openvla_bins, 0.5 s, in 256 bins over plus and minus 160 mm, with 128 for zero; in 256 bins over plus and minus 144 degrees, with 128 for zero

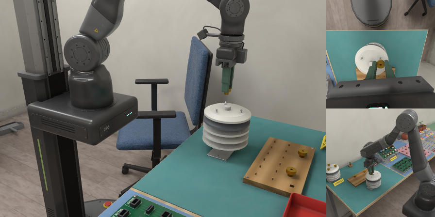R 188 -65 899, 0 92 39, 46 -35 82, 22. Base. Camera 480, 0 -92 -39

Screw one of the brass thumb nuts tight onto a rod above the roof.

127 145 134 128 128 128 0 128 128 128
